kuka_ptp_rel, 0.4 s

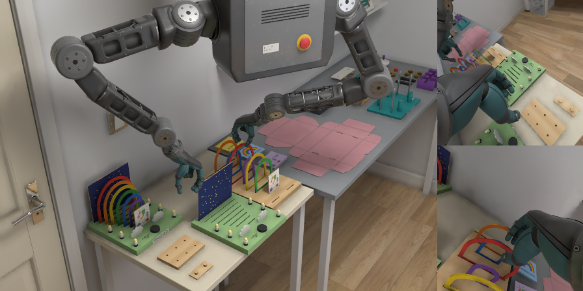R joints -11 33 -59 112 -27 -43 51, 267 -29 181, 12 7 -99, 86 49 14, 27, tips 15 26 125, 23 67 125, 6 68 125, -10 41 66. L joints -49 88 -45 133 -12 -21 21, -3 285 222, -13 21 -97, -20 95 24, 40, tips 15 -19 124, 24 -74 125, 6 -74 125, -10 -40 66. Torso joints 752. Base. Camera -1431 738 1244, 80 -32 -50, -38 -92 -3

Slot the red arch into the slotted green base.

R: PTP_REL {A1 0.71, A2 -1.16, A3 -0.08, A4 -1.64, A5 0.13, A6 0.46, A7 -0.16}
R: GRIP(19.9)
R: SET_thumb({thumb_x 0.0, thumb_y 5.9, thumb_z 0.0})
R: SET_index({index_x 0.0, index_y -4.9, index_z 0.0})
R: SET_middle({middle_x 0.0, middle_y -5.2, middle_z 0.0})
L: PTP_REL {A1 0.03, A2 0.09, A3 0.03, A4 0.02, A5 0.01, A6 0.02, A7 0.06}
